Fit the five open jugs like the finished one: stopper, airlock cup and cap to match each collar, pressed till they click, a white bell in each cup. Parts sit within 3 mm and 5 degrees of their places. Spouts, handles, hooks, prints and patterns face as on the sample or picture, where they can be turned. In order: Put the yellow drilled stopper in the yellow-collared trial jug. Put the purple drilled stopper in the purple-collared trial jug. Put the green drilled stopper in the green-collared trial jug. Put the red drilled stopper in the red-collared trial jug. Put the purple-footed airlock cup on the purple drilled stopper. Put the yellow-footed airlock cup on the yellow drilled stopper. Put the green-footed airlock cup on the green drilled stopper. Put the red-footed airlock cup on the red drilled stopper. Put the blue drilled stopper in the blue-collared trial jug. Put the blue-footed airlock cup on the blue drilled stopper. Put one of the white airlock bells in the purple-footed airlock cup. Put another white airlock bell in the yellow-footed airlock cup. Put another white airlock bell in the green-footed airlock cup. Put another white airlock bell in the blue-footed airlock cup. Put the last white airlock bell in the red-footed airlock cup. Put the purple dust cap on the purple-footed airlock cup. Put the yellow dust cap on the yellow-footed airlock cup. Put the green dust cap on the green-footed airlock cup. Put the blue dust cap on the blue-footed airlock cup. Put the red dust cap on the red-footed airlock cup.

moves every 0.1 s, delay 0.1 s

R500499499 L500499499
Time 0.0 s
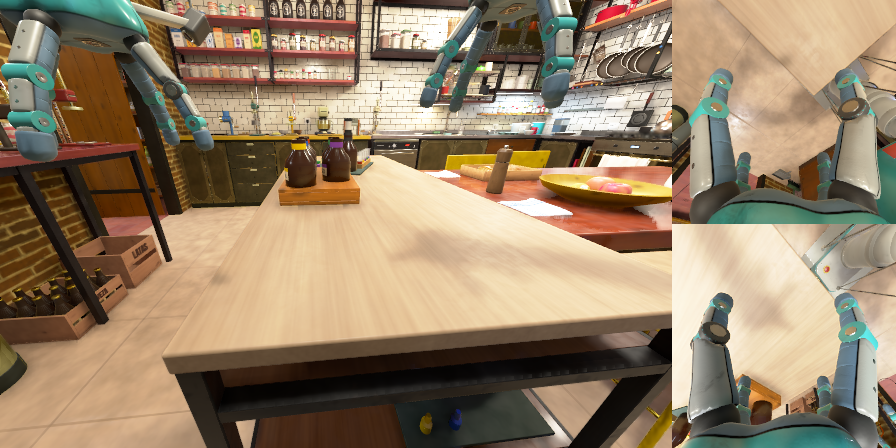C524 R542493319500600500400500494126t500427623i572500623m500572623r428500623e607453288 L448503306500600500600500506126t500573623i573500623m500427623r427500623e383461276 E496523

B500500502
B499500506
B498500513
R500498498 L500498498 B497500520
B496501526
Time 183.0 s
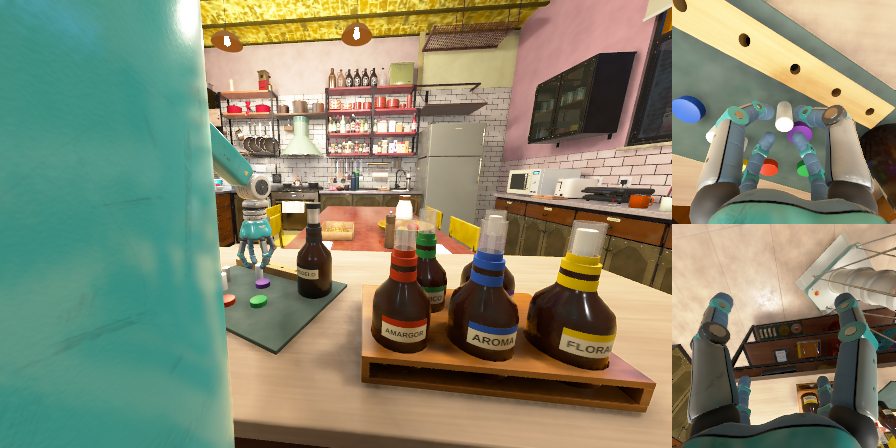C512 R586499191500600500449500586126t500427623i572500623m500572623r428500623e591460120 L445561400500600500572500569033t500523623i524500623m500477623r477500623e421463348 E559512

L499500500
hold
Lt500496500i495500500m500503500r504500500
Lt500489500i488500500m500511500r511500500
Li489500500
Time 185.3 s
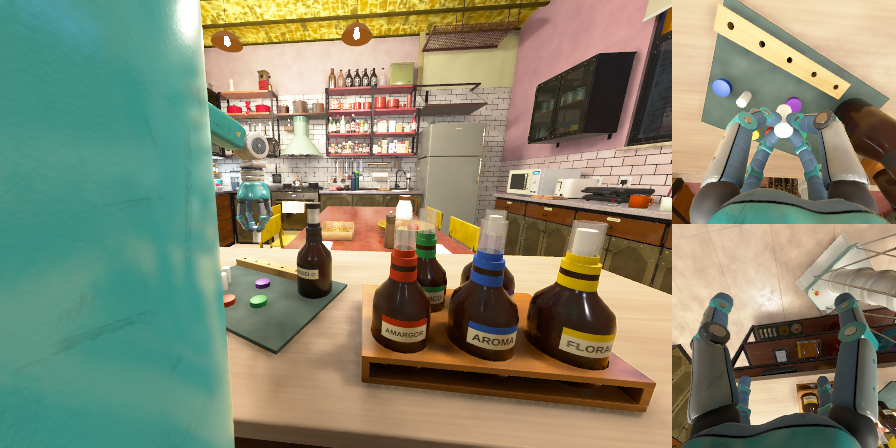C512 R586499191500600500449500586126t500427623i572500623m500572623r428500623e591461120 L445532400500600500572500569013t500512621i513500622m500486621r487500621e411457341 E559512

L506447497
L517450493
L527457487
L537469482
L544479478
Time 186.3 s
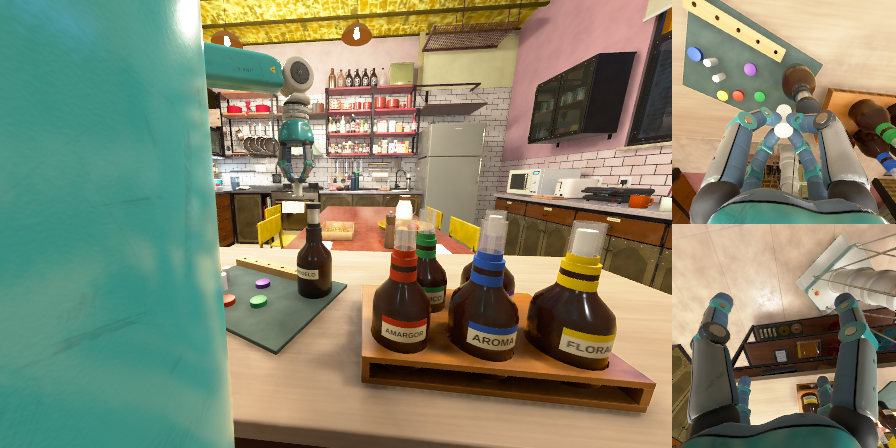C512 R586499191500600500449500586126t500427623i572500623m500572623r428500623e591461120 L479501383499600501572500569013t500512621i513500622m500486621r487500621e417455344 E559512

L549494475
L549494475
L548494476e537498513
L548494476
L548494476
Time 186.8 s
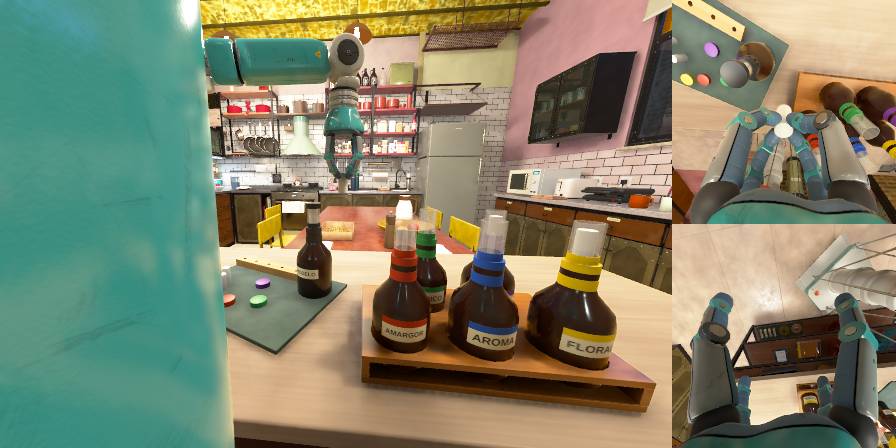C512 R586499191501600500449500586126t500427623i572500623m500572623r428500623e591460120 L506499370500600500572500569013t500512621i513500622m500486621r487500621e434455352 E559512

L548495476
L548494476
L548495476
L547498476
L540504479
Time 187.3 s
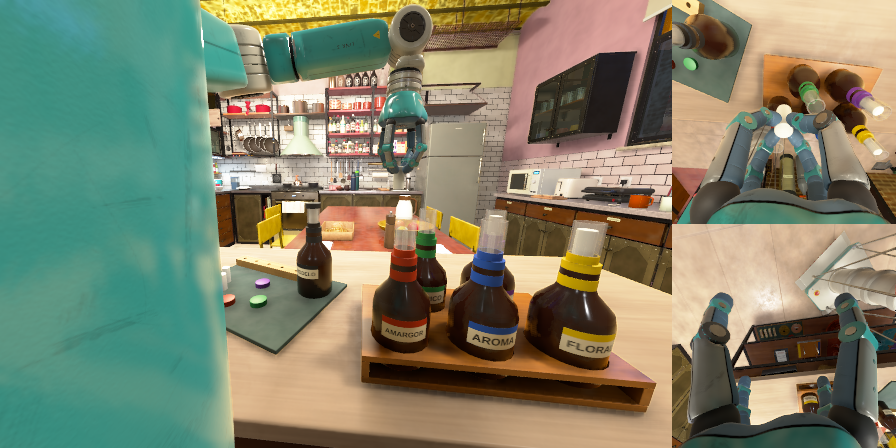C512 R586499191501600500449500586126t500427623i572500623m500572623r428500623e591460120 L532496357500600500572500569013t500512621i513500622m500486621r487500621e458455355 E559512

L530509484
L516512492e515502498
L505513497
L499507499
hold
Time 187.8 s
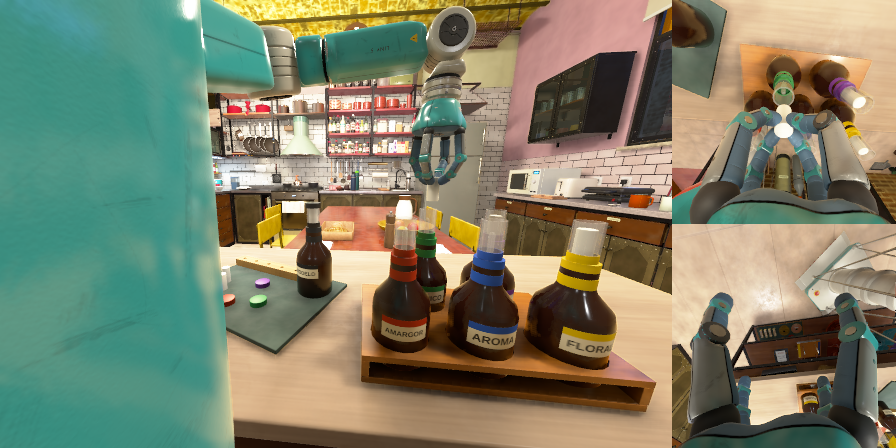C512 R586499191500600500449500586126t500427623i572500623m500572623r428500623e591460120 L543502351500600500572500569013t500512621i513500622m500486621r487500621e472456354 E559512

L499499500
hold
L499499501
L499501504
L499505507501500501500
L500511507
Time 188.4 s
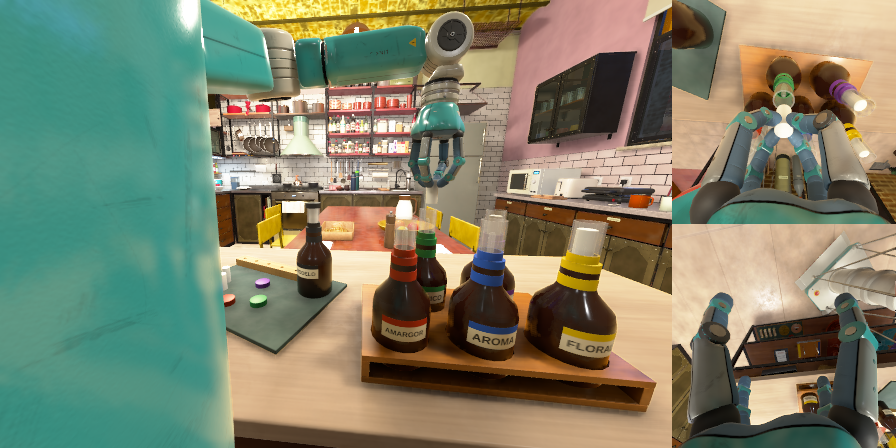C512 R586499191500600500449500586126t500427623i572500623m500572623r428500623e591460120 L543503353500600500572500569013t500512621i513500622m500486621r487500621e471456354 E559512

L500515505t500472477r538500465
L499516503
L499514501
L499510500
L500506499
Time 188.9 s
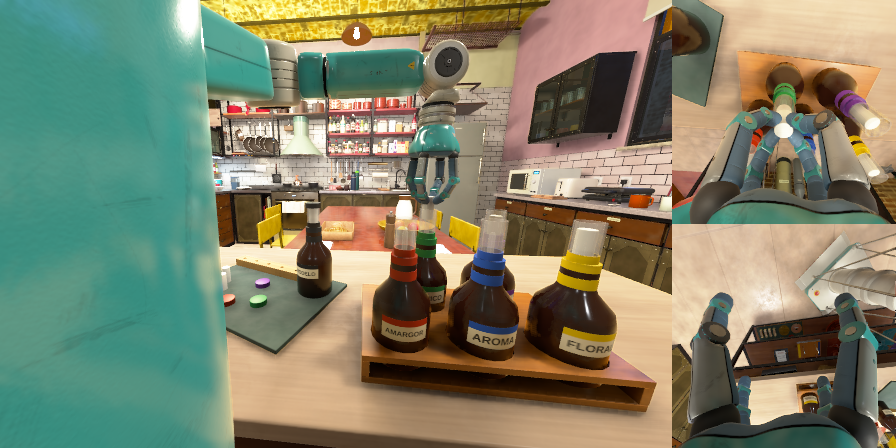C512 R586499191500600500449500586126t500427623i572500623m500572623r428500623e591460120 L543511355499600501572500569013t500512621i513500622m500486621r487500621e472460355 E559512

L499502499
Lt500478484i468500476m500531476r532500476
Lt500492496i487500494m500512494r513500494
Lt500501500i501500500m500499500r499500500
Lt500502500i502500500m500498500r498500500
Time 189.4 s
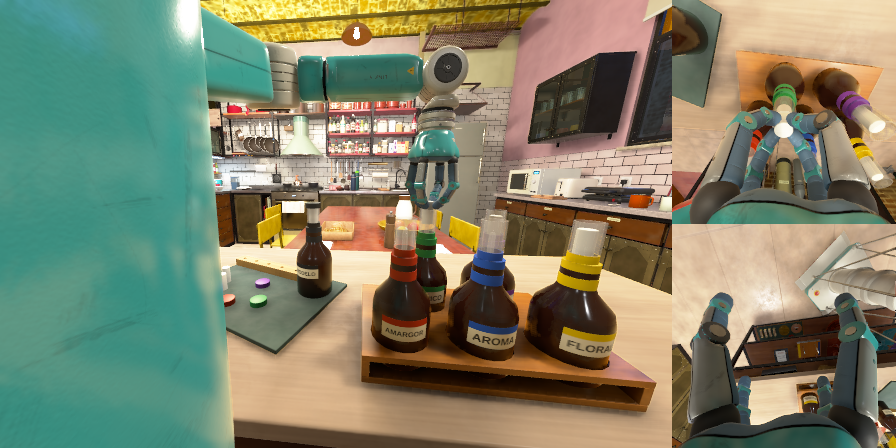C512 R586499191500600500449500586126t500427623i572500623m500572623r428500623e591460120 L543512355499600501572500569014t500513622i514500622m500485622r486500622e471460355 E559512

Lt500503499i503500499m500497499r497500499
Lt500503499i503500499m500497499r497500499
Lt500507500i507500500m500494500r494500500
Lt500506501m500495501r494500501
Lt500505502m500496502
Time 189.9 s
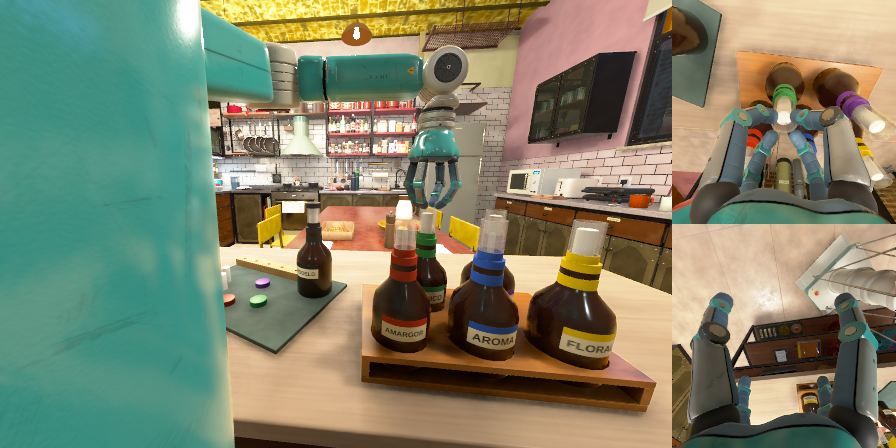C512 R586499191500600500449500586126t500427623i572500623m500572623r428500623e591460120 L543512355499600501572500569026t500519621i519500622m500480621r481500622e471460355 E559512

Li503500501r497500501
Lm500498501
Lr499500501
hold
L500497500
L499490500
L497482500500499500500
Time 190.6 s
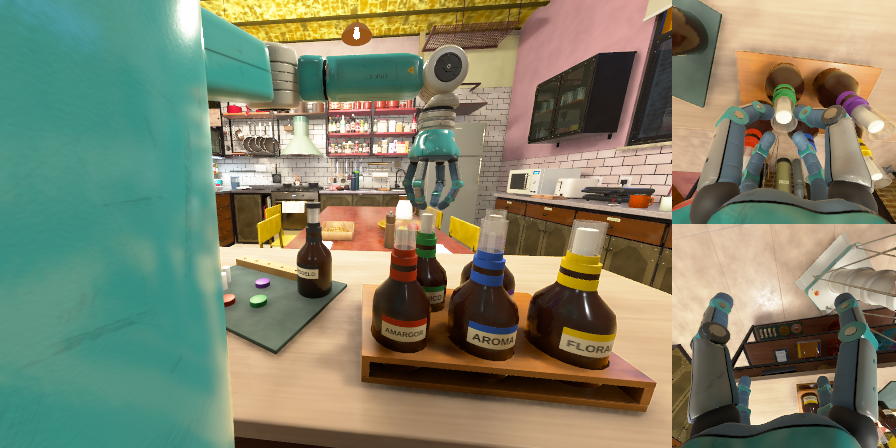C512 R586499191500600500449500586126t500427623i572500623m500572623r428500623e591460120 L544512355499600501572500569033t500523623i523500623m500476623r477500623e471460355 E559512

L486477502500498500500
L473478506500498500500
L460485510500498500500
L452494512500498500500
L448500512499498500500
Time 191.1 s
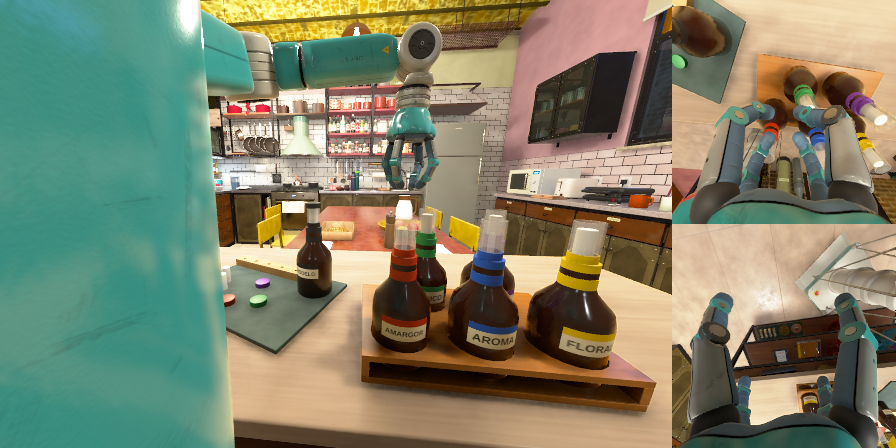C512 R586499191500600500449500586126t500427623i572500623m500572623r428500623e591460120 L531503358499600501570500571033t500523623i523500623m500476623r477500623e462457356 E559512

L448502512499498500500
L449503512500497500500
L448503513
L448503513500498500500
L449504512500498500500
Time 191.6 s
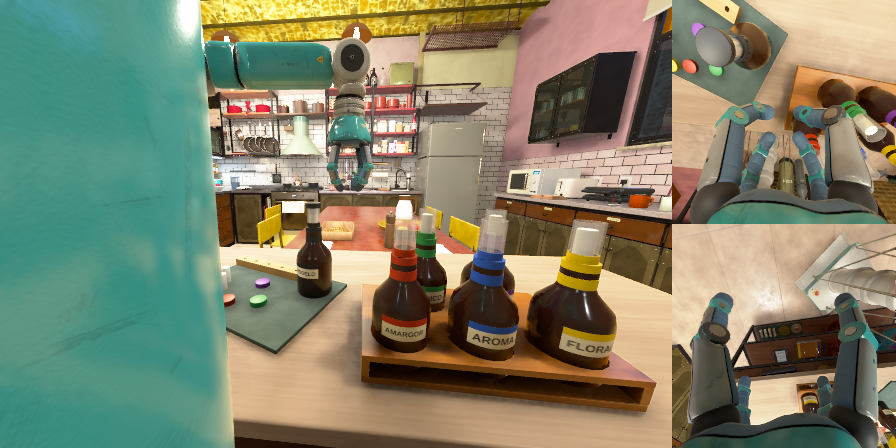C512 R586499191500600500449500586126t500427623i572500623m500572623r428500623e591460120 L503505365500600501567500574033t500523623i523500623m500476623r477500623e435456352 E559512

L449504512500498500500
L449503512500497501500
L449503513500497501500
L449503513500498500500e468500476
L448503513500498500500
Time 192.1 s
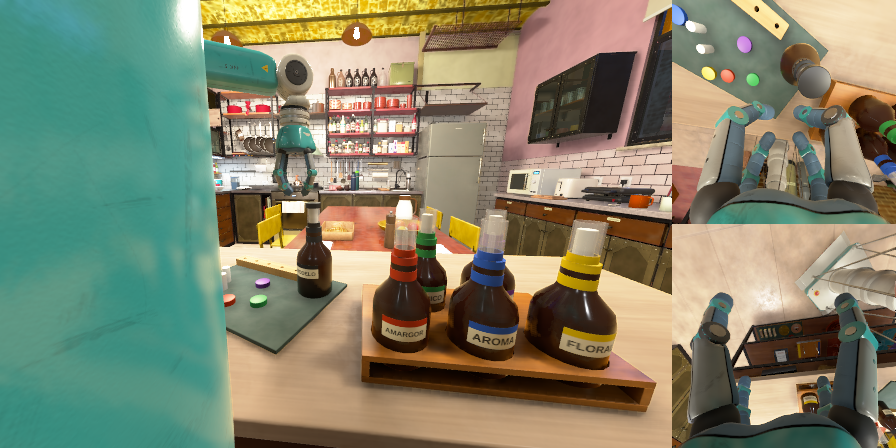C512 R586499191500600500449500586126t500427623i572500623m500572623r428500623e591460120 L476508372499600500563500577033t500523623i523500623m500476623r477500623e413455341 E559512

L449503513500498500500
L449504512500498500500
L449504512500498500500
L449505513500497501500
L450509512500497501500e486503483
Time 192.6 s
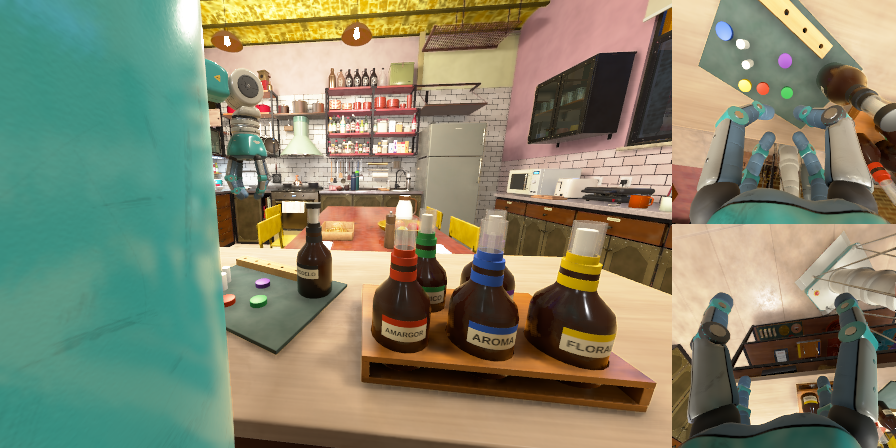C512 R586499191500600500449500586126t500427623i572500623m500572623r428500623e591460120 L448510379500600500560500580033t500523623i523500623m500476623r477500623e399454328 E559512

L455518511
L461528510500498500500
L471538507
L481545504501498500500e500505503
L491550502501497500500e503508509
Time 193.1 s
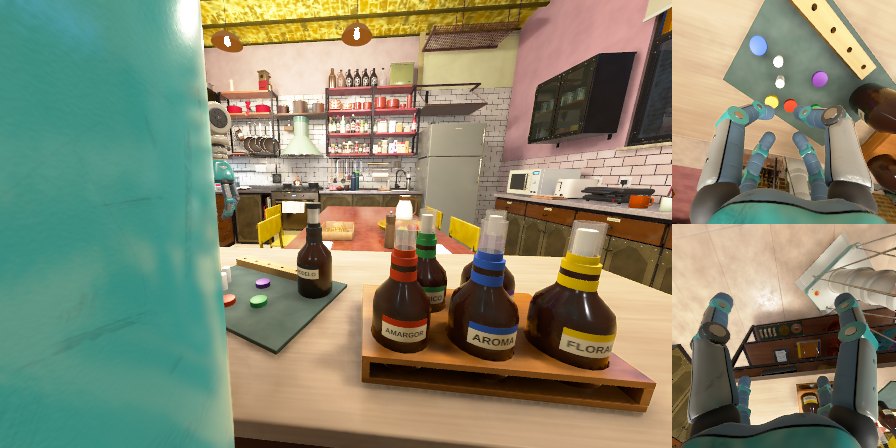C512 R586499191500600500449500586126t500427623i572500623m500572623r428500623e591460120 L428525384500600499557500582033t500523623i523500623m500476623r477500623e395456322 E559512

L497550500
L500543499500498500500
L500534499500498500500
L500525500
L499516500
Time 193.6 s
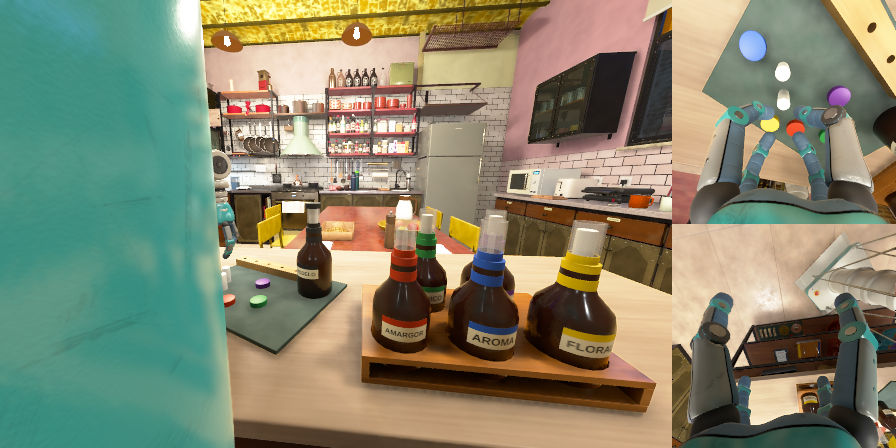C512 R586499191500600500449500586126t500427623i572500623m500572623r428500623e591460120 L426549385500600500554500584033t500523623i523500623m500476623r477500623e398458328 E559512

L499507500
hold
L500499499500499500500
hold
hold
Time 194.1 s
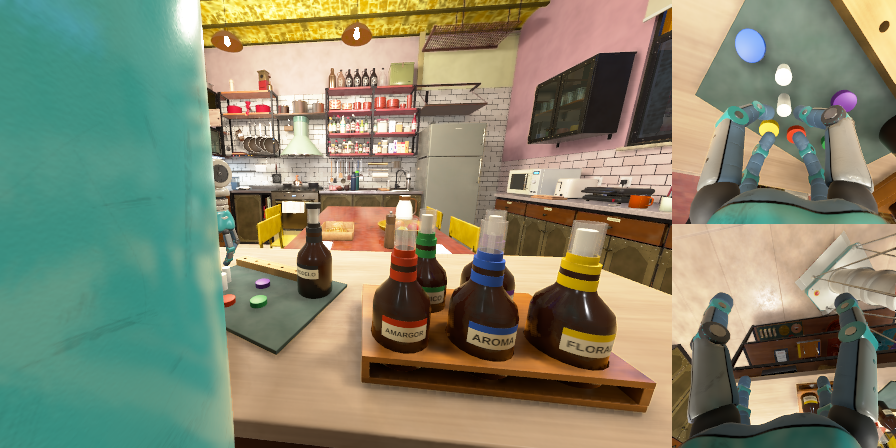C512 R586499191500600500449500586126t500427623i572500623m500572623r428500623e591460120 L426552385500600500553500585033t500523623i523500623m500476623r477500623e400458331 E559512

L500506500
L499514500
L499519500
L499519500
L500514500
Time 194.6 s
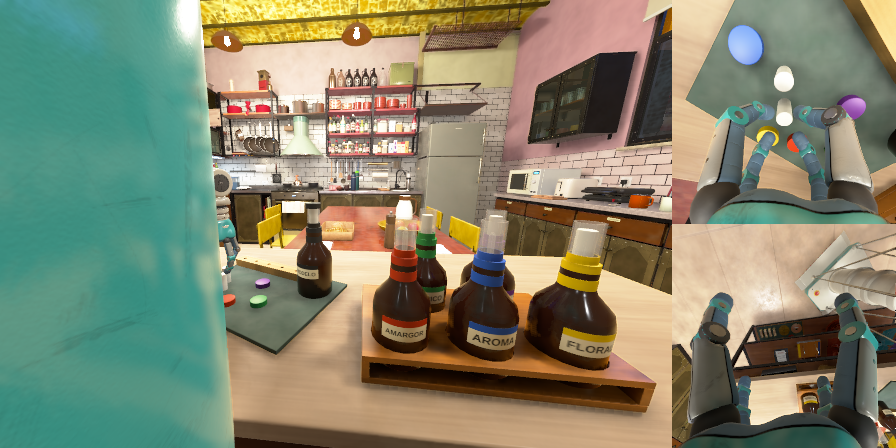C512 R586499191500600500449500586126t500427623i572500623m500572623r428500623e591460120 L426559385500600500553500585033t500523623i523500623m500476623r477500623e402459333 E559512

L500508499e508498507
hold
hold
L500499500
Lt500492500i492500500m500508500r509500500
Lt500495499i495500498m500505498r505500498
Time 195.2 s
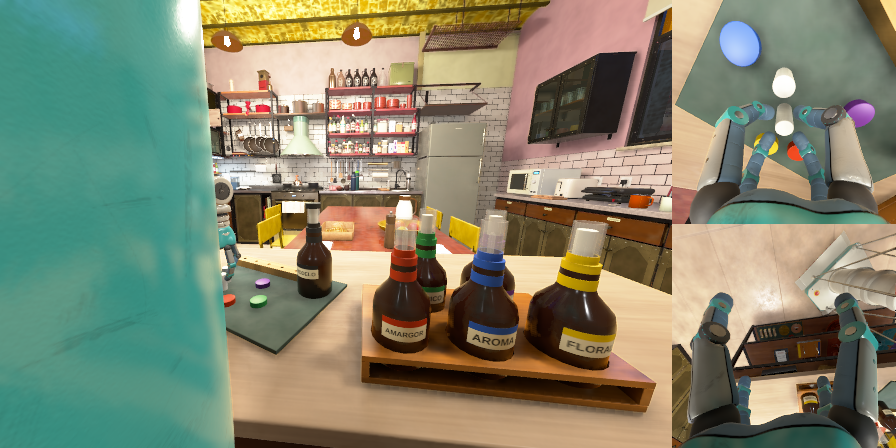C512 R586499191500600500449500586126t500427623i572500623m500572623r428500623e591460120 L426562385500600500553500585033t500523623i523500623m500476623r477500623e406459336 E559512

Lt500486493i480500490m500521490r521500489
Lt500495500i496500500m500505500r505500500
Lt500500501i505500502m500498502r496500502
Lt500492496i487500494m500512494r513500494
Lt500479485i470500477m500530476r530500476
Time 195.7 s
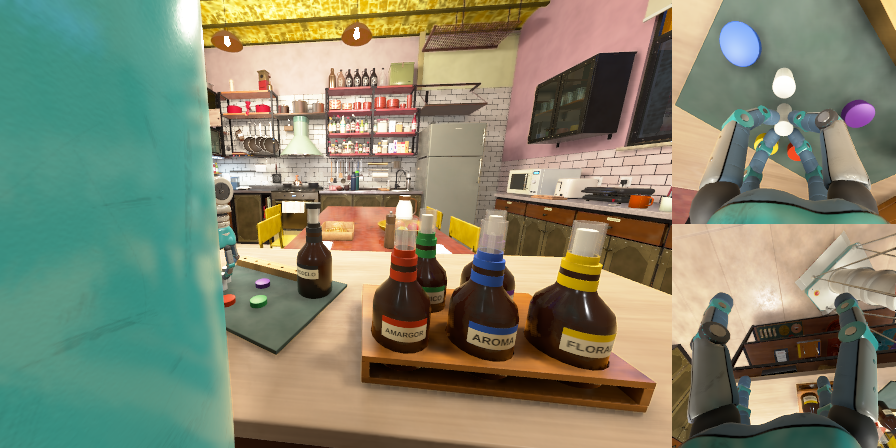C512 R586499191500600500449500586126t500427623i572500623m500572623r428500623e591460120 L426562385500600500553500585018t500515623i516500622m500484622r484500623e406459337 E559512

Lt500473477i462500465m500538463r538500464
Lt500475479i465500468m500536466r535500467
Lt500475480i466500469m500535468r534500469
Lt500476481i466500470r534500470
hold
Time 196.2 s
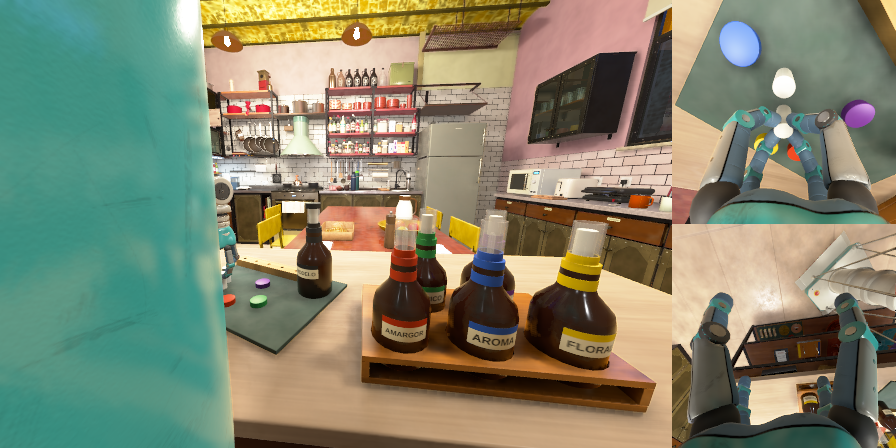C512 R586499191500600500449500586126t500427623i572500623m500572623r428500623e591460120 L426562385500600500553500585013t500512620i513500620m500486620r487500620e406459337 E559512

hold
L500492500
L500483500e496493493
L500473499
L501465499
L507456497
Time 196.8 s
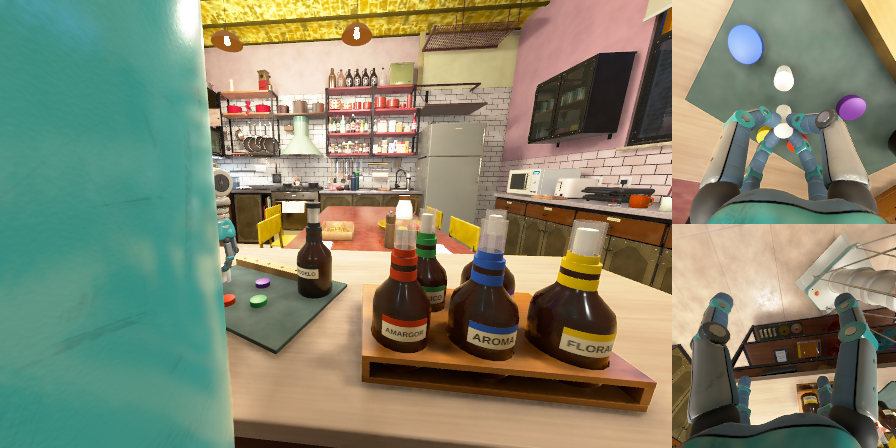C512 R586499191500600500449500586126t500427623i572500623m500572623r428500623e591460120 L426556385500600500553500585013t500513620i513500620m500486620r487500620e404456333 E559512

L514451493
L525454488
L534461484e494497491
L541470481
L545477479
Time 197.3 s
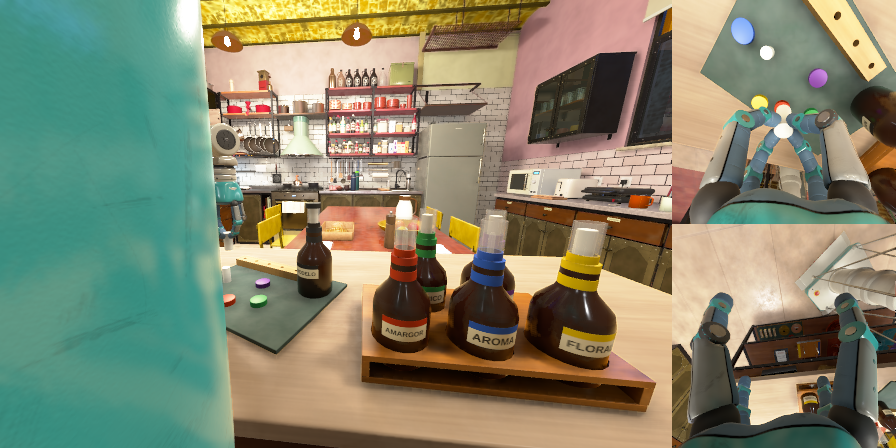C512 R586499191500600500449500586126t500427623i572500623m500572623r428500623e591460120 L437533380500600500553500585013t500513620i513500620m500486620r487500620e398452325 E559512

L548481478i466499471m500536467r534499471
L549483477
L549483477499500499500
L548483477
L547483477
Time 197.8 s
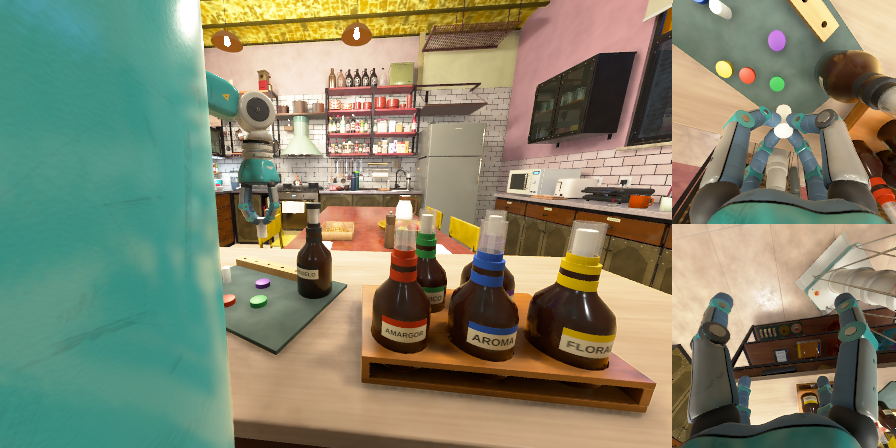C512 R586499191500600500449500586126t500427623i572500623m500572623r428500623e591461120 L462523368499600500553500585013t500513620i513500620m500486620r487500620e403452330 E559512

L548483477
L548482478
L548482477
L548483477
L548483477i466499471m500536466r533499472
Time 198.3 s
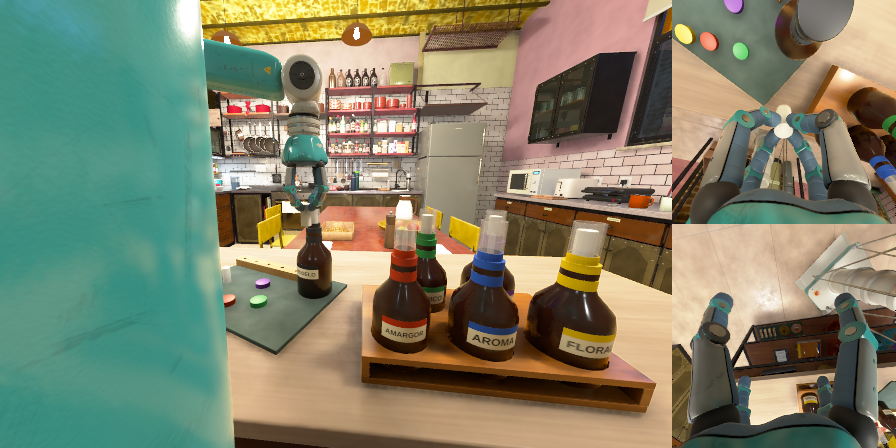C512 R586499191501600500449500586126t500427623i572500623m500572623r428500623e591461120 L487514355500600500553500585013t500513620i513500620m500486620r487500620e416455343 E559512

L548483477
L547482477e549501518
L547482477
L547482477
L547483477e554494504
